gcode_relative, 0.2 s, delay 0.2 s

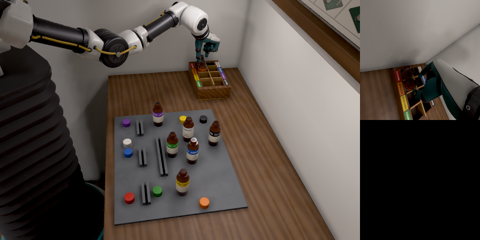R 694 -258 128, 1 1 -100, 99 13 1, 24, tips 15 19 124, 15 73 126, 7 44 65, -10 42 59, -22 41 54. Base. Camera -144 -911 735, 55 50 -67, 70 -72 3

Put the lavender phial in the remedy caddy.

G91 G1 X-45.0 Y-10.1 Z0.0 A-2.5 B-0.1 C-2.1 S24.9
M100 (middle) -1.0 0.0 1.4
M100 (ring) 0.0 -0.3 1.2
M100 (little) 1.2 -2.0 2.0
